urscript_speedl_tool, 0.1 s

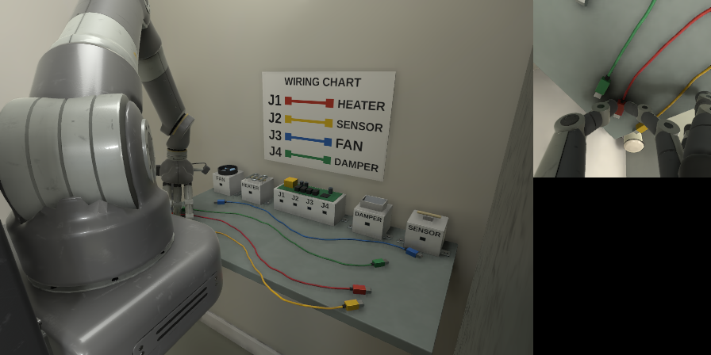R -302 443 897, -13 99 -4, 33 1 -94, 10, tips 0 -20 175, 30 119 162, 0 13 176, -30 119 162. Base. Camera 467, -1 35 94, 100 2 0

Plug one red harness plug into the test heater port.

speedl(in_tool([-0.003, 0.003, -0.072, 0.01, -0.01, 0.09]), a=5)
rq_move(254)
set_thumb([0.000, 0.013, -0.006])
set_index([0.000, -0.035, 0.028])
set_middle([0.000, -0.018, 0.005])
set_ring([0.000, -0.035, 0.028])
set_base([0.000, 0.000, 0.00])
